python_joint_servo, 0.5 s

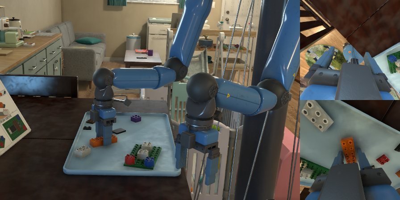R joints 4 13 83 0 -96 2, 518 -241 22, 0 1 -100, -9 -100 -1, 45. L joints 0 17 91 0 -109 0, 536 218 100, 0 0 -100, 0 -100 0, 94. Torso joints 843. Base. Camera 1182 784 547, -62 -73 -29, -77 64 4
right.servo_j([0.062, 0.231, 1.450, 0.006, -1.682, 0.029])
right.gripper.move(0.045)
left.servo_j([0.005, 0.303, 1.594, 0.001, -1.898, -0.004])
left.gripper.move(0.094)
torso.move(0.843)
base.move(0.000, 0.000, 0.000)

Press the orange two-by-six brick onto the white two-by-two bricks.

right.servo_j([0.056, 0.229, 1.462, 0.006, -1.692, 0.026])
right.gripper.move(0.019)
